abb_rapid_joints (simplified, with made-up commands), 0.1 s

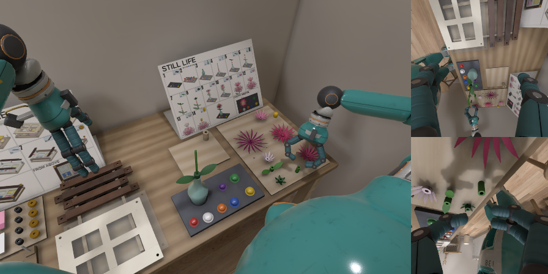R joints 28 86 -15 121 112 -81 -172, 314 -281 72, -24 44 -87, -87 -49 -1, 34, tips 0 -26 129, 12 25 131, -12 25 131. L joints 118 82 -68 88 -61 106 30, 477 291 344, -4 -19 -98, 98 -18 0, 126, tips 0 75 145, 12 -74 147, -12 -74 147. Torso joints 435. Base. Camera 47 227 750, 58 -32 -75, -49 -87 -1
T_ROB_R: MoveAbsJ [27.9,86.0,-14.6,121.5,112.1,-81.1,-172.4], v10, fine, tool0;
T_ROB_R: g_MoveTo 33.5;
T_ROB_R: Set_thumb [0.0,-25.8,129.2];
T_ROB_R: Set_index [11.5,25.1,130.6];
T_ROB_R: Set_middle [-11.5,24.5,131.0];
T_ROB_L: MoveAbsJ [117.8,82.1,-68.5,87.9,-61.1,106.1,30.0], v10, fine, tool0;
T_ROB_L: g_MoveTo 126.1;
T_ROB_L: Set_thumb [0.0,75.1,145.4];
T_ROB_L: Set_index [11.5,-74.1,146.5];
T_ROB_L: Set_middle [-11.5,-74.1,146.5];
Set_torso [435.3];
Set_base [0.0,0.0,0.0];

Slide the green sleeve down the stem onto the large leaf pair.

T_ROB_R: MoveAbsJ [24.9,75.7,-6.5,119.9,105.9,-92.2,-172.8], v500, fine, tool0;
T_ROB_R: g_MoveTo 33.3;
T_ROB_R: Set_thumb [0.0,-25.7,129.2];
T_ROB_R: Set_index [11.5,24.7,130.5];
T_ROB_R: Set_middle [-11.5,24.6,130.9];
T_ROB_L: MoveAbsJ [117.9,82.1,-68.5,87.9,-61.1,106.2,30.0], v10, fine, tool0;
Set_torso [434.4];
Set_base [0.0,0.1,0.0];
